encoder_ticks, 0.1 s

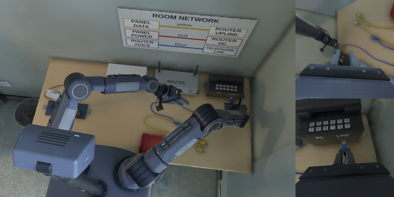R joints 38 51 -29 72 75 42 71, 512 -623 48, 64 1 -77, 1 -100 0, 14. L joints -34 66 23 70 8 29 30, 410 -353 222, -7 -76 -65, 5 64 -76, 29. Torso joints 549. Base. Camera -102 -260 1471, 38 6 -92, 13 -99 -1
2482,2631,1721,2866,2899,2521,2855,14,1664,2803,2313,2847,2137,2373,2387,29,549,0,0,2048

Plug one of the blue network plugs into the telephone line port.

2476,2637,1717,2854,2891,2522,2869,0,1664,2803,2313,2847,2137,2373,2388,29,549,0,0,2048
